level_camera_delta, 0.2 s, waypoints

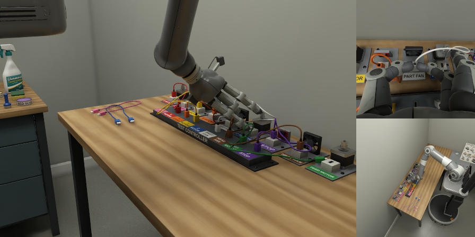R 164 322 1041, 66 69 28, 45 -6 -89, 5, tips 0 -17 159, 30 94 176, 0 12 161, -30 94 177. Base. Camera 378, 0 31 95, 100 1 0

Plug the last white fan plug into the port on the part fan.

R500501501500500500495t500507496i500500499m500489494r500500500 B500500500
